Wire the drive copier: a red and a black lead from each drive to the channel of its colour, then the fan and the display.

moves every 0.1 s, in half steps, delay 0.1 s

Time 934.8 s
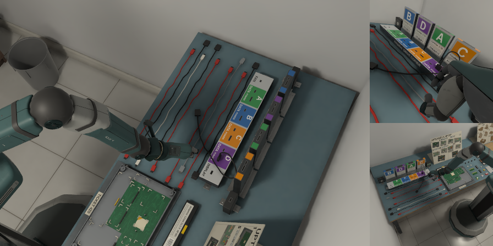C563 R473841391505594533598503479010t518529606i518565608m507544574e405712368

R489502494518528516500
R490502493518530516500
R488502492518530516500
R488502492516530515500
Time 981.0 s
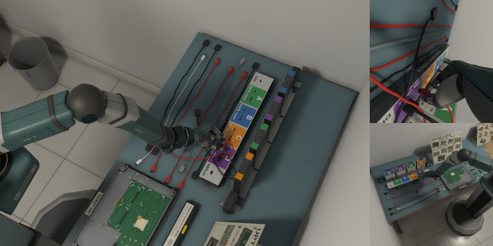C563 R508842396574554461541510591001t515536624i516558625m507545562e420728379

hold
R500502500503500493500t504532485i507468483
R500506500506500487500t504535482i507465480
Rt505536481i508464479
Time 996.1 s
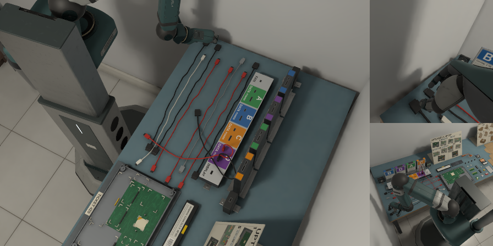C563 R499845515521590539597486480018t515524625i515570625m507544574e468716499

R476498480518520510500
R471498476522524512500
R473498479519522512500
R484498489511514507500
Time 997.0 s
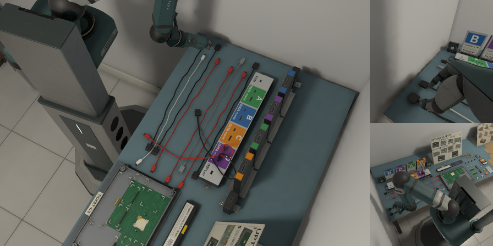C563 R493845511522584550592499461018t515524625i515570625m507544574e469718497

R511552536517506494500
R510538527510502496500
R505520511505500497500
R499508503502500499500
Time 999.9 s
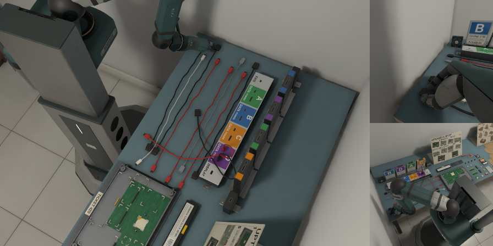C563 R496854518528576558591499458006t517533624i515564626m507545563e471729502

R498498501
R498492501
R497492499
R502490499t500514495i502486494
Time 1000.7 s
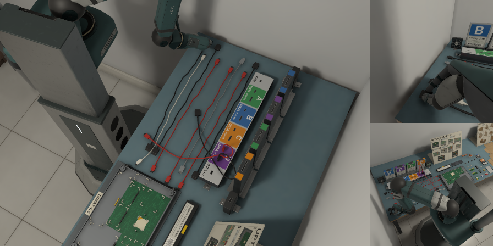C563 R495851518527577558591500458000t515536623i516558624m507545563e470726501

hold
hold
R499488498
R501476497
R500464496500500500500
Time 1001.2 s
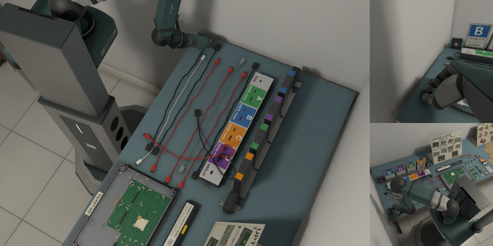C563 R496848517527577558591500458000t515536623i516558624m507545563e470723501

R497458495
R497446495500500500500
R499442494
R497460495500500500500
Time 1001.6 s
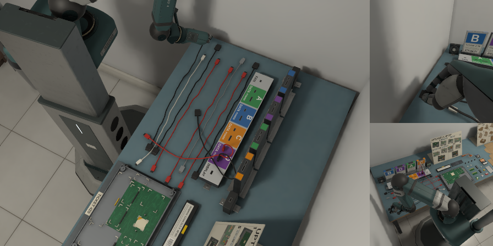C563 R495838516527577557591500458000t515536623i516558624m507545563e466712499

hold
hold
hold
hold
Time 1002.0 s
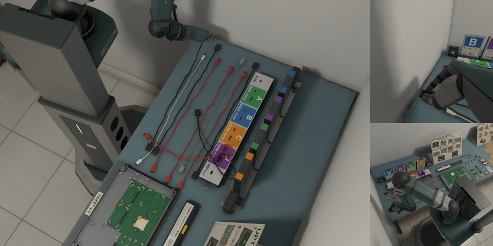C563 R495836516527577557590500457000t515536623i516558624m507545563e465710499

hold
R500500500500500500500
hold
R501514502
R504542507
R504562510
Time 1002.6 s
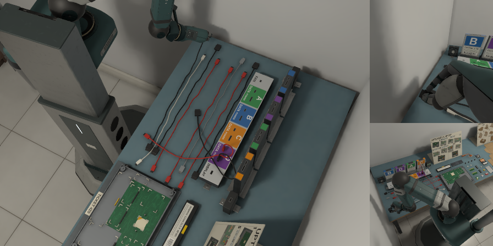C563 R495840517527577558591500458000t515536623i516558624m507545563e467714500

R503562508500498500500
R499550506
R499538503502500499500
R500526500t501505499i501496499m500500501
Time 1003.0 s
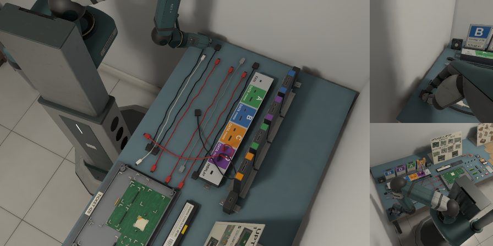C563 R495851518527577558591500458000t515536623i516558624m507545563e470726502

R500514500t500498500i500502500m500498503
Rt500490501i499510501m499500506
Rt500486501i499513501m499499510
Rt499485501
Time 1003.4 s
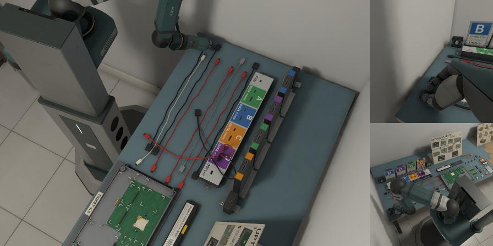C563 R495853518527577558591500458010t515529624i516566625m506544568e471728502

Rt500492500
Rt500497500m500500502
Rm500500501
hold
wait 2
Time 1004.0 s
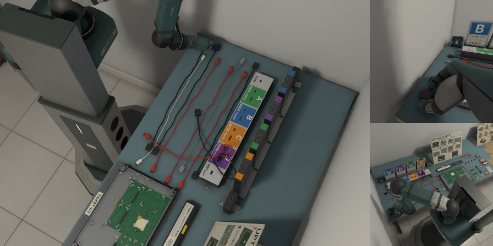C563 R495853518527577558591500458020t515522624i515571626m506543574e471728502

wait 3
R497492492498500501500t500498500i500503500
R493484485497502502500
R490476480495502503500
R489476479
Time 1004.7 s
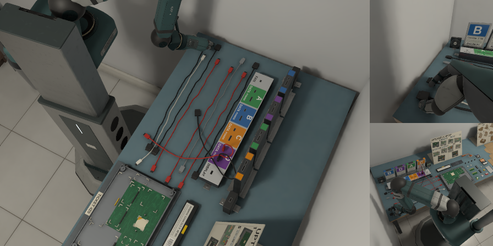C563 R494850515526578557591500458023t515520624i515574626m506543574e470724500

R493484485497500502500t500499500
R497494495498500501500
hold
hold
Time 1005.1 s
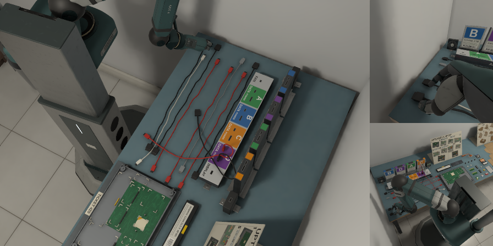C563 R493848513526579555590500457024t515520624i515574626m506543574e470722499

hold
Rt500496501i499505501
Rt500487502i499515501
Rt500476501i500525500
Rt500473498i500525497
Rt500480497i501517497
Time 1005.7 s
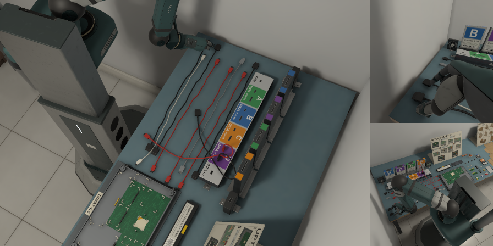C563 R493848514526579555590500457051t515502626i515594627m506543574e470722499

hold
hold
hold
Rt501505501i500491501
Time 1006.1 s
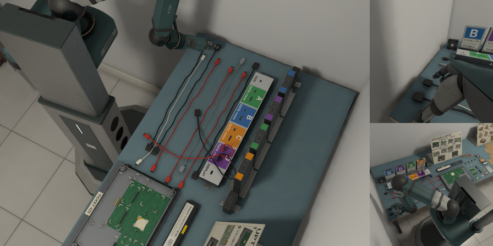C563 R493848514526579555590500457071t515488623i515605624m506543574e470722499

Rt501515501i500484499
Rt501515500i500484497
Rt500513496i500486488
Rt499510490i500487484
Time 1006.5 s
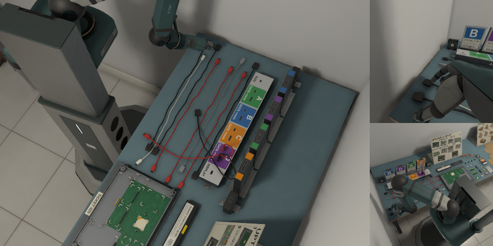C563 R493848514526579555590500457046t516504623i515586621m506543574e470722499

Rt500512484i501489487
Rt500510486i501490493
Rt501511491i501497498
Rt500506497
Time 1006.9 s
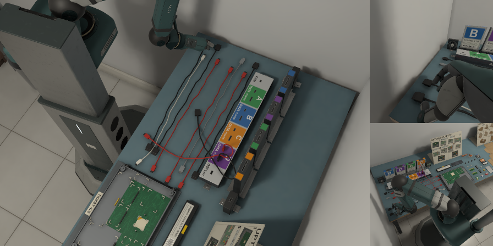C563 R493848514526579555590500457026t516517608i517573608m506543574e470722499

Rt500502499i501497499m500500499
Rt500501499i500497500m500500501
Rt501503499
Rt500500499m500500501
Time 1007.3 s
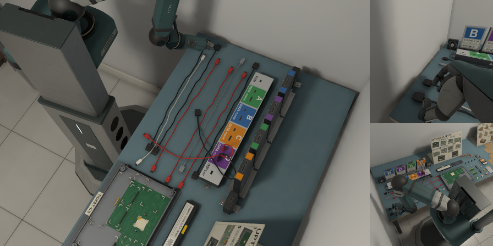C563 R493848514526579555590500457020t517521606i517571607m506543575e470722499

Rt501504499i501495499m500500498
Rt500502500i500500501m500501500
Rt500504500i500497499m500500499
Rt500500501i499502501m500500501
hold
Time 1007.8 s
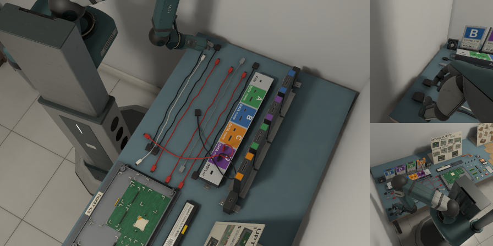C563 R493848514526579555590500457017t517524606i517569607m506543574e470722499

hold
R508526514498496501500t500501500
R516552525496490500500t500501500
R515554528
R510540524500496500500
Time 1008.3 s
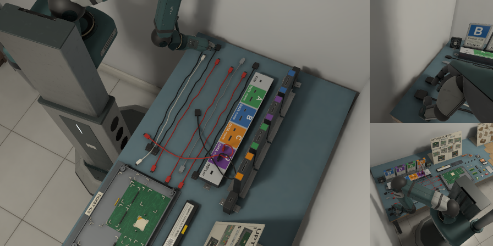C563 R495855517524580555592500461017t517524607i517570608m506543574e471729502

R506520513502498499500
Rt501505500i501496501
Ri500496501
Ri500496501
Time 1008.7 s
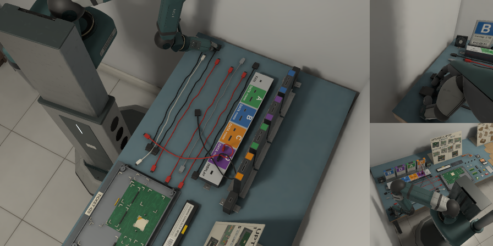C563 R497857518525580555593498462014t517526607i518568607m506543574e471731502

Ri499496501
Rt500501500i500496501
Rt500502500i500496501
Rt500500499i499500500
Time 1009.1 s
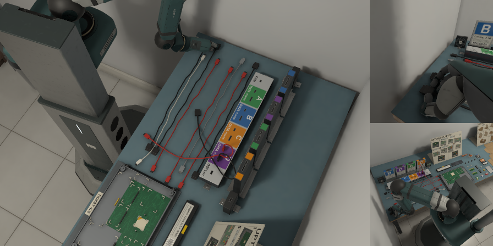C563 R497857518525580555593498462009t518528607i518562607m506543574e471731502

Rt500503498i500498499m500500498
Rt500504497m500500497
Rt500507498i500495499m500500497
Rt499506498i500494498m500500497
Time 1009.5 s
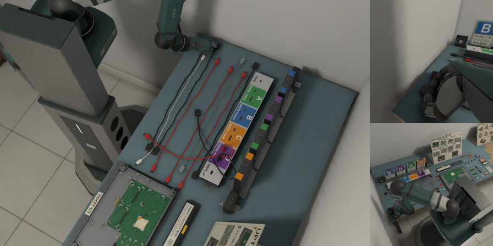C563 R496858519524580555593498462009t519529606i518563607m506543572e471731502

Rt499506498i501492497m500500497
hold
Rt500507497i502491496m500500497
hold
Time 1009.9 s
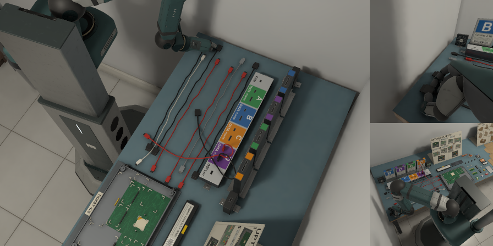C563 R496858519523580556593499462008t519530606i518564608m506544568e471731503

Rt500508497i502490496m500500497
hold
Rt499509497i501488495m500501498
hold
Rt500510496i502487494m500501498
hold
R498504501
